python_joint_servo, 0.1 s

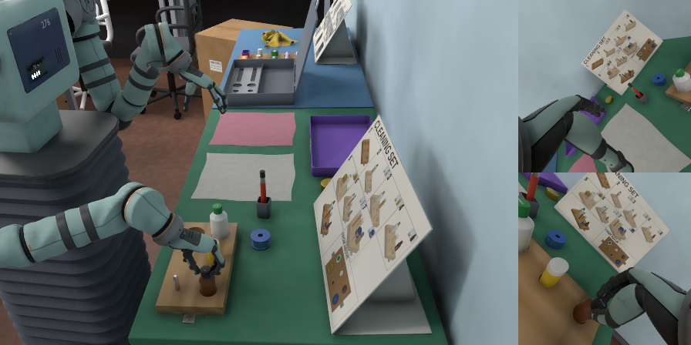R joints 13 36 -26 103 40 -72 51, 461 -242 87, 2 3 -100, 100 9 2, 19, tips 11 24 104, 19 55 105, 5 56 105. L joints 12 -5 -11 137 44 -144 62, 373 157 255, 0 0 -100, -100 0 0, 81, tips 13 10 103, 18 -89 104, 3 -90 105. Torso joints 357. Base. Camera 706 -900 763, -15 83 -54, 99 16 -4
right.servo_j([0.233, 0.633, -0.449, 1.791, 0.699, -1.252, 0.892])
right.gripper.move(0.019)
right.move_thumb(0.011, 0.024, 0.104)
right.move_index(0.019, 0.055, 0.105)
right.move_middle(0.005, 0.056, 0.105)
left.servo_j([0.210, -0.092, -0.184, 2.389, 0.777, -2.506, 1.089])
left.gripper.move(0.081)
left.move_thumb(0.013, 0.010, 0.103)
left.move_index(0.018, -0.089, 0.104)
left.move_middle(0.003, -0.090, 0.105)
torso.move(0.357)
base.move(0.000, 0.000, 0.000)

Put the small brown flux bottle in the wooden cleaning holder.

right.servo_j([0.252, 0.656, -0.425, 1.855, 0.768, -1.340, 0.919])
right.gripper.move(0.029)
right.move_thumb(0.012, 0.016, 0.104)
right.move_index(0.019, 0.063, 0.105)
right.move_middle(0.005, 0.063, 0.105)
